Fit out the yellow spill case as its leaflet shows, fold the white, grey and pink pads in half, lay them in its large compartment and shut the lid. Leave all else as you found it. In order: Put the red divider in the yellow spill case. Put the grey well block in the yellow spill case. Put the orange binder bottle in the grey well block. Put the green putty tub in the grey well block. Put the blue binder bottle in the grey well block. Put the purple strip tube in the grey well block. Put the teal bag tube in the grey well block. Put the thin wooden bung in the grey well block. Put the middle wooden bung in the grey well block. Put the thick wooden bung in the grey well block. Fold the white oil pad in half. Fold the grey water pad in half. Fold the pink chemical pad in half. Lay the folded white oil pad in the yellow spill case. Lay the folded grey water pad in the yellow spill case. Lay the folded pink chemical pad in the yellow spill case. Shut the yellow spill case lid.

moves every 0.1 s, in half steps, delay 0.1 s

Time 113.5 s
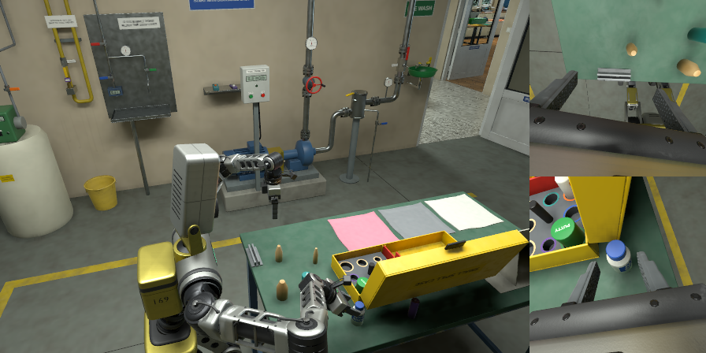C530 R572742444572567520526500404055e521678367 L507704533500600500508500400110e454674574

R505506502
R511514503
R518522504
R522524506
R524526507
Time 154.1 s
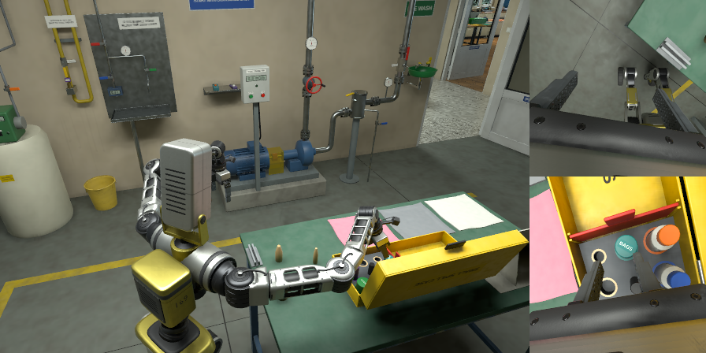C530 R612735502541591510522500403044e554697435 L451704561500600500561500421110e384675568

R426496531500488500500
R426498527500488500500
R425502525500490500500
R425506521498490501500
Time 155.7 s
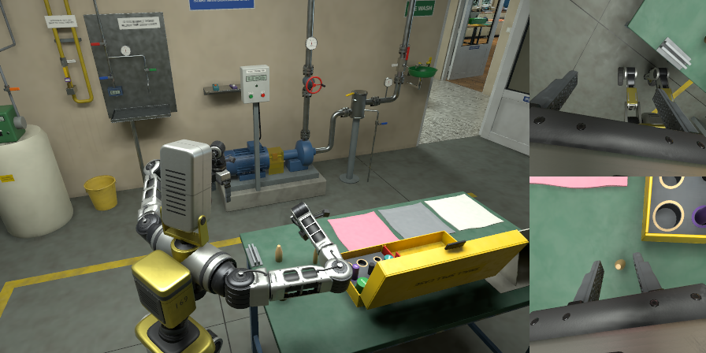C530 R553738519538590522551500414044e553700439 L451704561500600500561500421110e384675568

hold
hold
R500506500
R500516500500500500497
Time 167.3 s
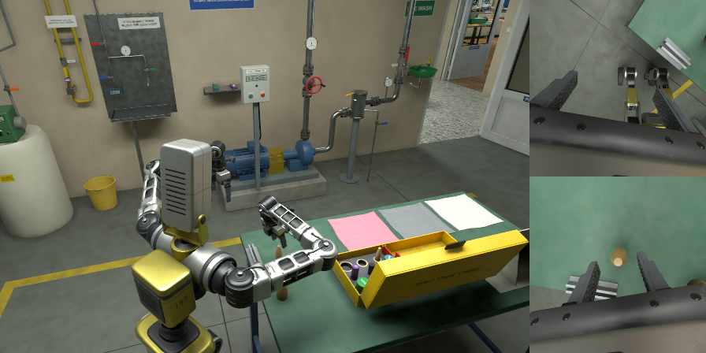C530 R513739524521597515560499420055e546698459 L451704561500600500561500421110e384675568

R500526500501500502496
R500540500
R501548502500500500497
R500554500
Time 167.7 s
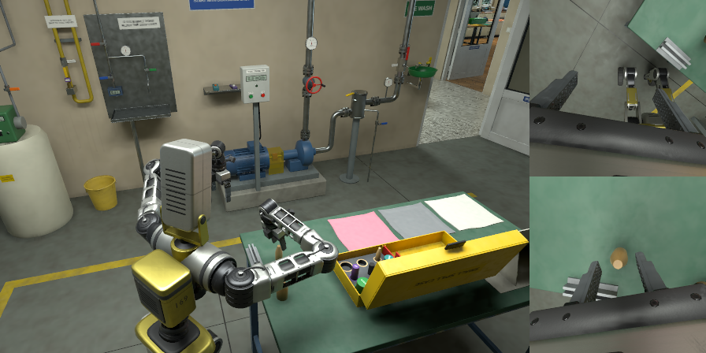C530 R513744524520597516561500420051e546701459 L451704561500600500561500421110e384675568

R500552500
R500542500
R500528500
R500514500
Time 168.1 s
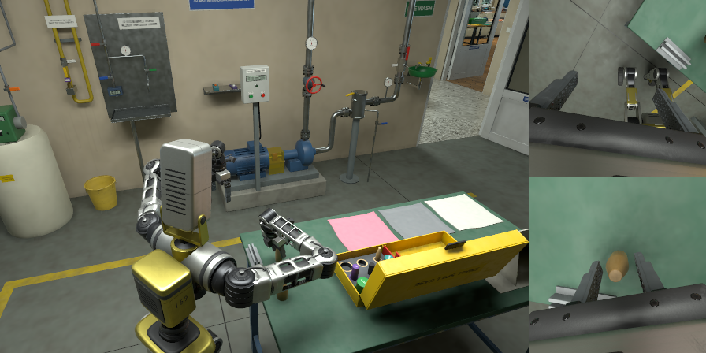C530 R513755524520597515561500420048e546706458 L451704561500600500561500421110e384675568

hold
hold
R500500500500500500460
R500500500500500500460
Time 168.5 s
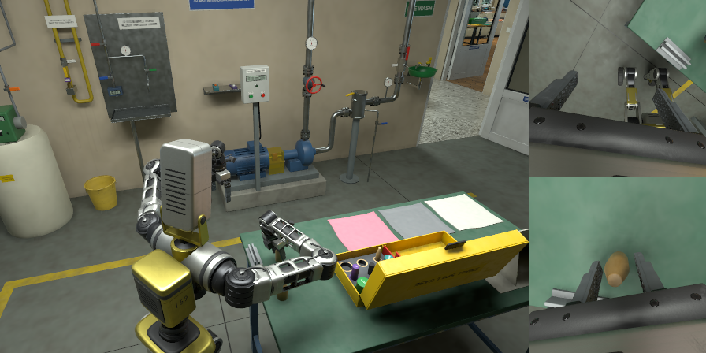C530 R513757524521597515561500420048e546707458 L451704561500600500561500421110e384675568

R500500500500500500469
hold
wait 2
R504484500
R512464500
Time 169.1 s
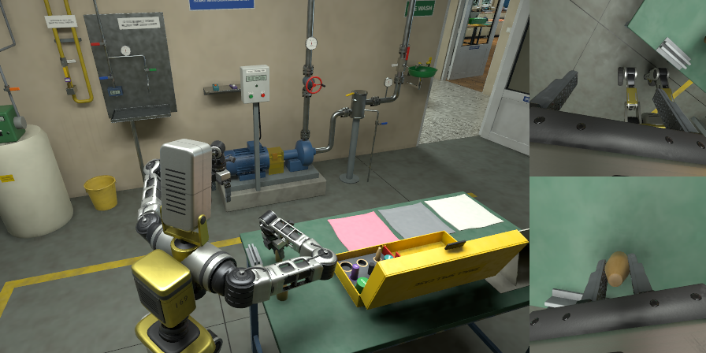C530 R513757524521597515561500420030e546707458 L451704561500600500561500421110e384675568

R520446498
R528438496
R537444493
R547454490
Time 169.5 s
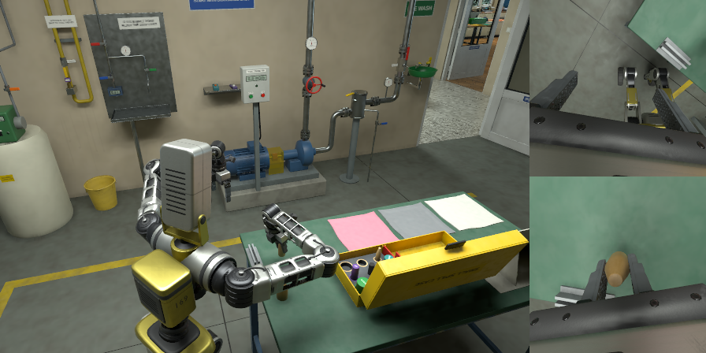C530 R517747524520597516561500420030e547702456 L451704561500600500561500421110e384675568

R560468488
R568478488
R572482486
R572482486
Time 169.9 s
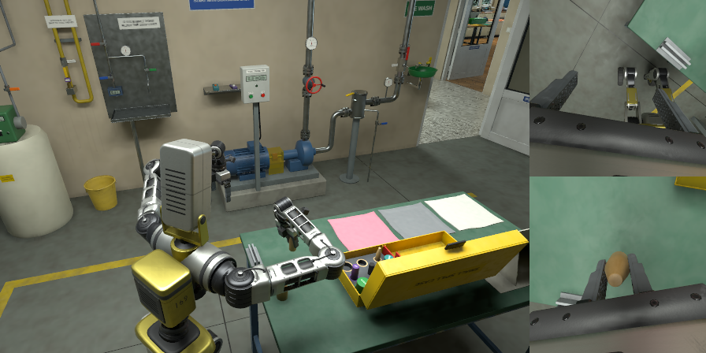C530 R529739521520597515561500420030e550698449 L451704561500600500561500421110e384675568

R572482486
R572484486
R571484484
R571484484
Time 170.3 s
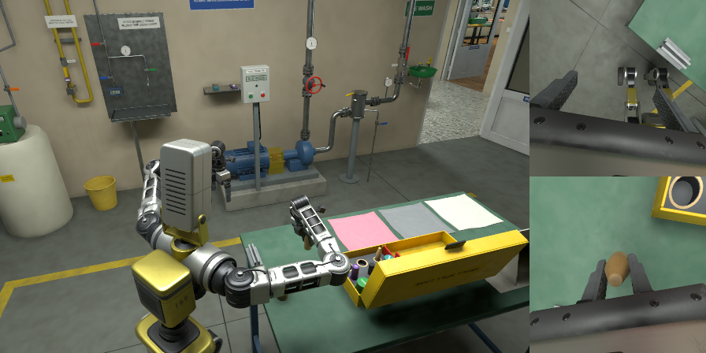C530 R545735518520597515561500420030e553697442 L451704561500600500561500421110e384675568

R574486485502504499500
R574492485502510499500
R574496485499516498500
R574500485499518498500
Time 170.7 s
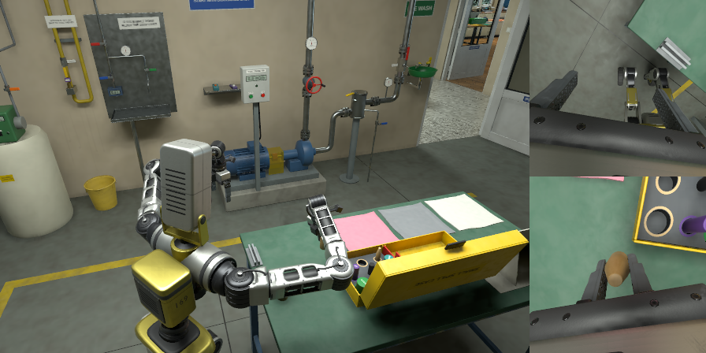C530 R560733515521597515558500419030e554696437 L451704561500600500561500421110e384675568

R575502484500520500500
R575502484500520500500
R573502483500520500500
R572504486501520497500
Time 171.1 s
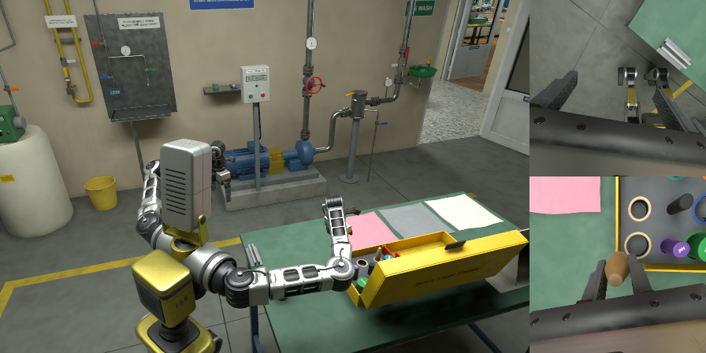C530 R577733512522597512546500411030e554696436 L451704561500600500561500421110e384675568

R572508486501520497500
R569514489500516500500
R561528494500510500500
R549540498
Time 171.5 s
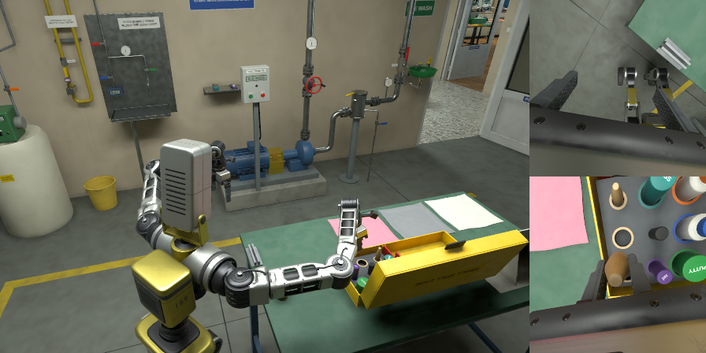C530 R592735509524597509533500406030e553696438 L451704561500600500561500421110e384675568

R530540500
R512534500
R503520501
hold
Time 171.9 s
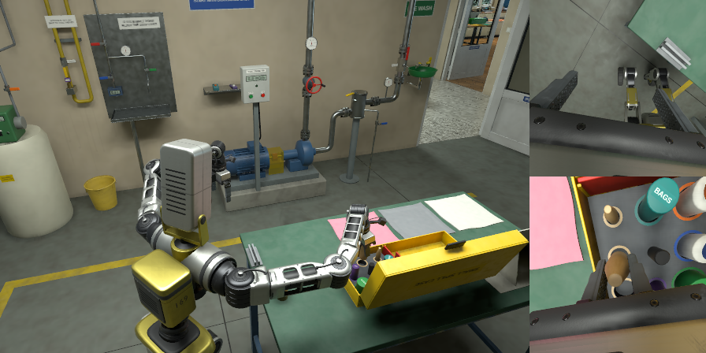C530 R599743509524597508532500405030e553699441 L451704561500600500561500421110e384675568

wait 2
R500502500
R498504501
R497508499
R497510499
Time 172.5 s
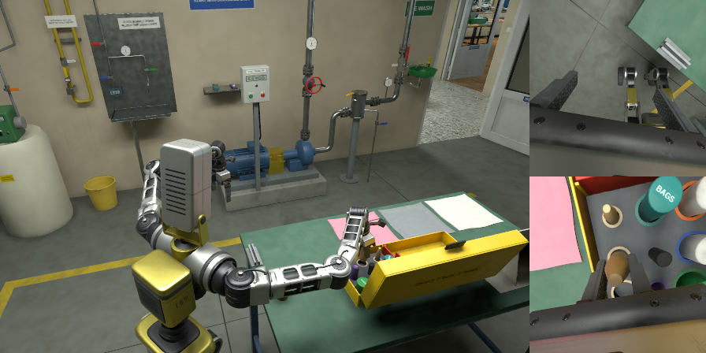C530 R599744509525597508532500405030e553699441 L451704561500600500561500421110e384675568

R500512500
R500512500
R500512500
R500512500
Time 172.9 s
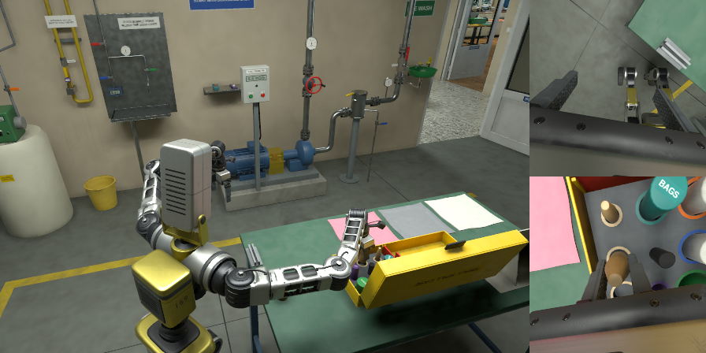C530 R599746509525597508532500405030e553700440 L451704561500600500561500421110e384675568

R500512500
R498512501
R500512500
R500510500
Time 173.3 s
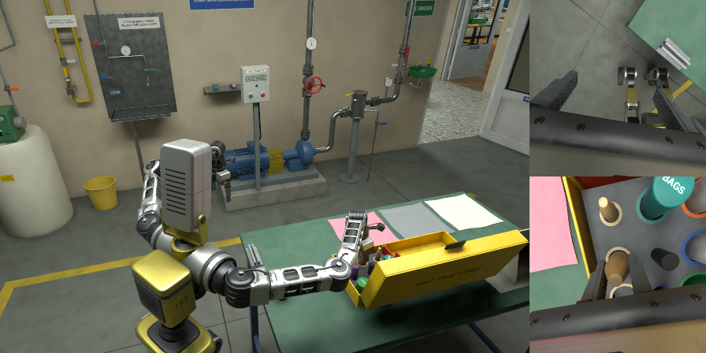C530 R599749509525597508532500405030e553701440 L451704561500600500561500421110e384675568

R500510500
R500510500
R500512500
R500512500
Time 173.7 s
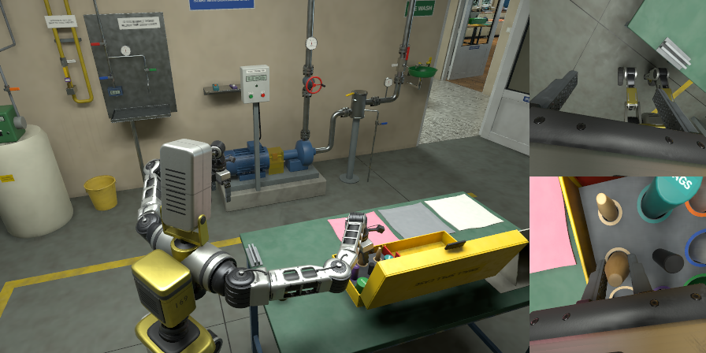C530 R599751509525597508532500405030e553702440 L451704561500600500561500421110e384675568

R500512500
R500512500
R500512500
R500510500
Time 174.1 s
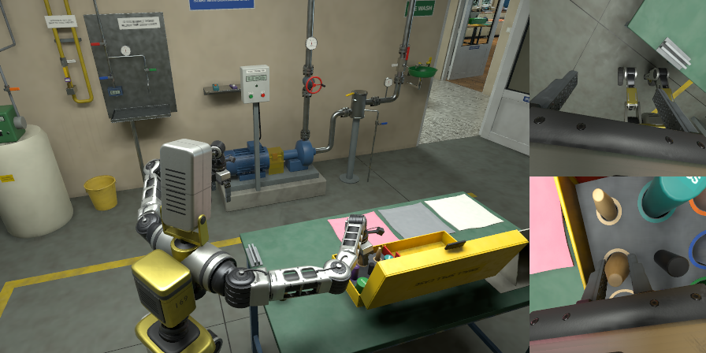C530 R599754509525597508532500405030e553703440 L451704561500600500561500421110e384675568

R500514500
R500502500
hold
hold
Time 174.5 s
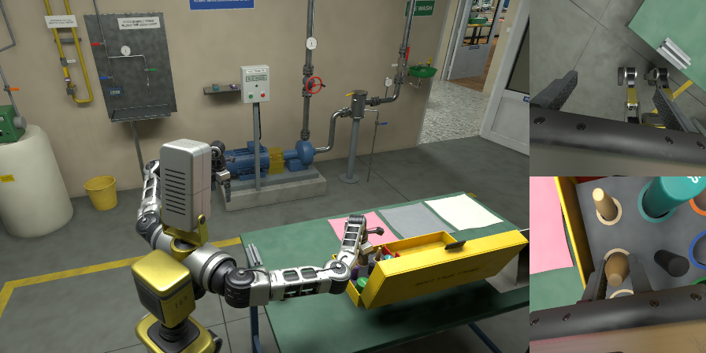C530 R599754509525597508532500405030e553703440 L451704561500600500561500421110e384675568

hold
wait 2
R500502500500500500510
hold
hold
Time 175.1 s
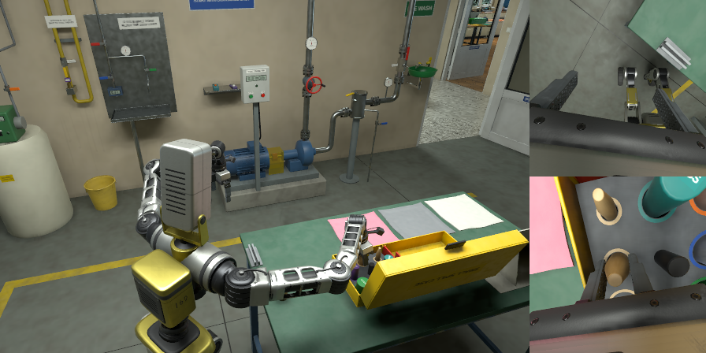C530 R599754509525597508532500405040e553703440 L451704561500600500561500421110e384675568

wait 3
R500492500
R498472501
R496450500
R492432498
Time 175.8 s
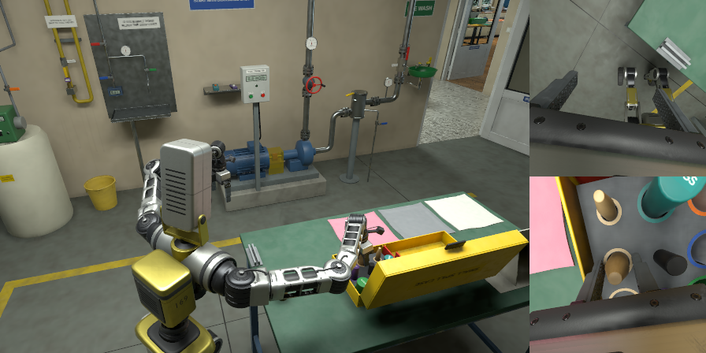C530 R599752509525597508532500405040e553702440 L451704561500600500561500421110e384675568

R483428493498500501503
R460446485499500503500
R440468478498502505503
R425484471498502505500
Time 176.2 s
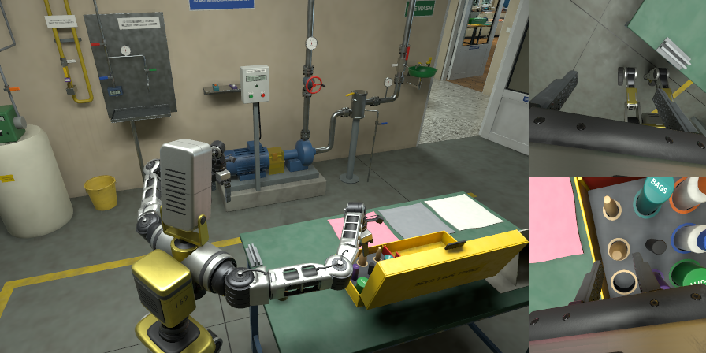C530 R594738508524597508532500405043e553697437 L451704562500600500561500421110e384675568

R416492468498502505503
R411496467497502506500
R412496468498502508503
R412498468498500508500
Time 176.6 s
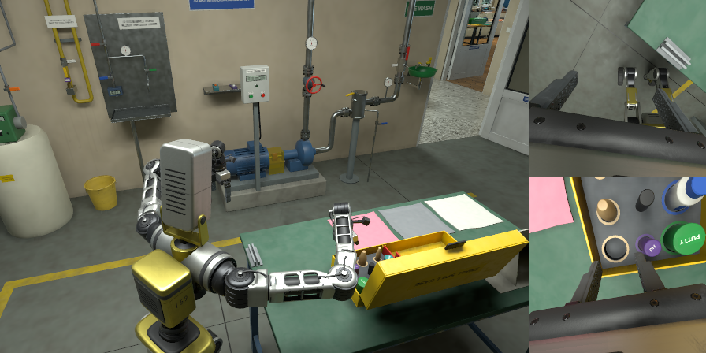C530 R577735501521598507530500405049e554698428 L451704561500600500561500421110e384675568

R413502466497500506503
R414504463497500506500
R413506461498500508503
R413506461498500508500
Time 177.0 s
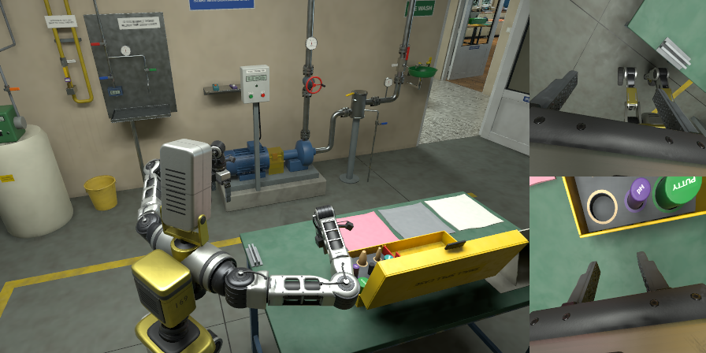C530 R559735493517598505530500405055e554698421 L451704561500600500561500421110e384675568

R414506463498500508503
R414504463498502508500e498496480
R414504463498502508503e499492485
R412506464498500508500
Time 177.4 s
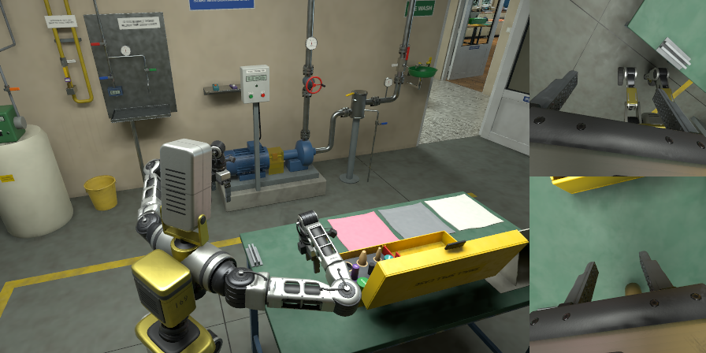C530 R541736485513599504530500405061e554699416 L451704561500600500561500421110e384675568

R412508464498500508500
R415510465
R422514470498500505500
R441516480
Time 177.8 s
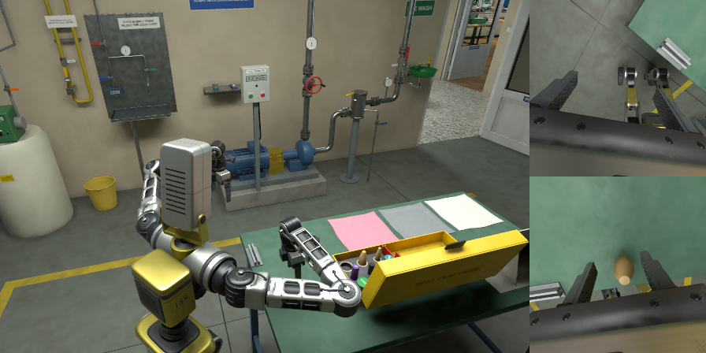C530 R523737477509600503530500405064e554698415 L451704561500600500561500421110e384675568

R462516489499500503503
hold
hold
hold
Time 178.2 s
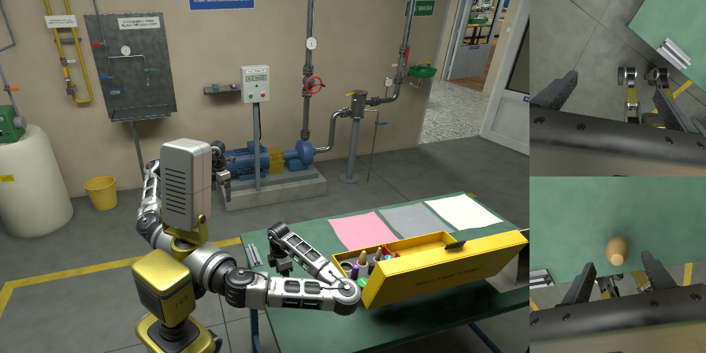C530 R514740474507600502530500405067e554699417 L451704561500600500561500421110e384675568

R500500500
hold
hold
R500512500500500500497
R500526500500500500495
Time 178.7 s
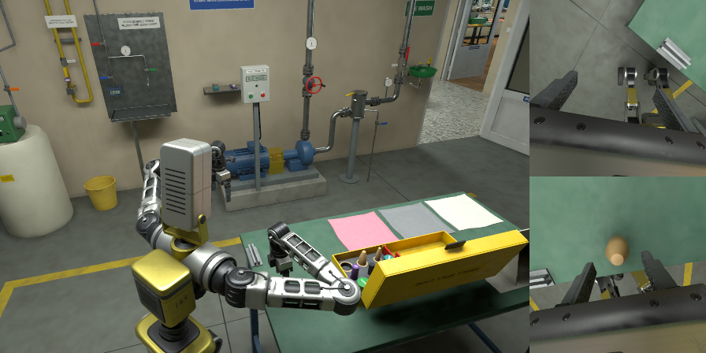C530 R514740474507600502530500405067e554699417 L451704561500600500561500421110e384675568

R500538500
R498546501
R498550501
R500550500500500500496
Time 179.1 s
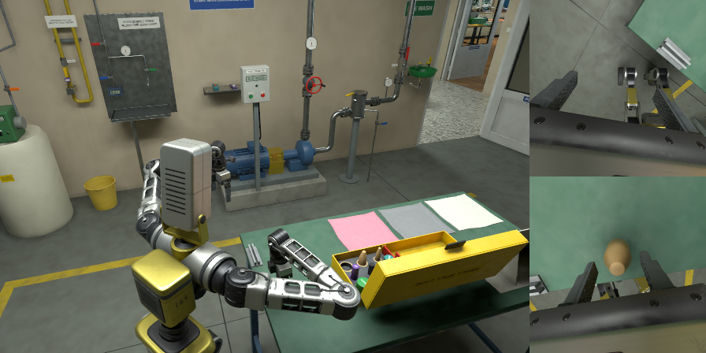C530 R514749474507600502530500405062e554703416 L451704561500600500561500421110e384675568

R500540500
R500528500
R500514500
R500504500
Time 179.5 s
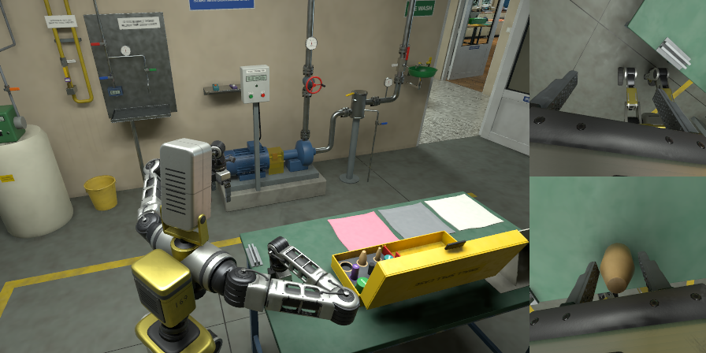C530 R514757474507600502530500405058e553707415 L451704561500600500561500421110e384675568

hold
R500498500500500500460
R500498500500500500460
R500500500500500500460
R500500500500500500490
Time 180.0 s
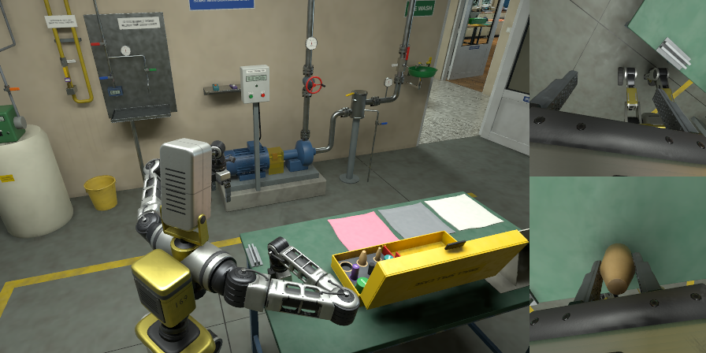C530 R514757474507600502530500405043e553707415 L451704561500600500561500421110e384675568

R500500500500500500490
R500500500500500500490
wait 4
R506484503
R515466506
R524450510
R530442513
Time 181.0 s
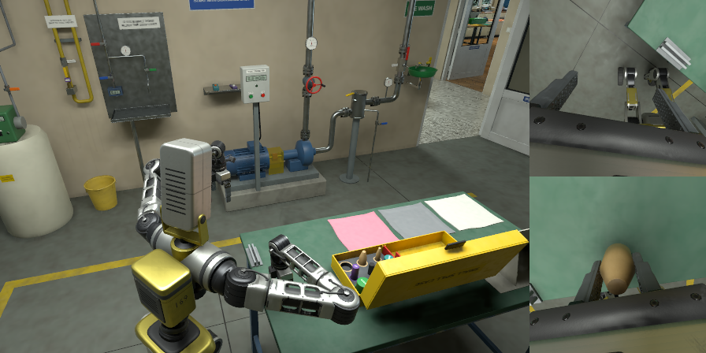C530 R515753475507600502530500405043e553706415 L451704561500600500561500421110e384675568

R542446518
R551458522e503478496
R558472527e502482499
R565478531
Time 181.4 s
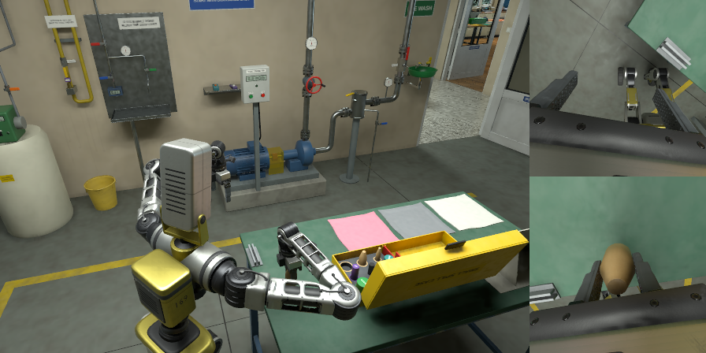C530 R524742478507600502530500405043e554701415 L451704561500600500561500421110e384675568

R567482531
R567484531
R567482531
R566482532
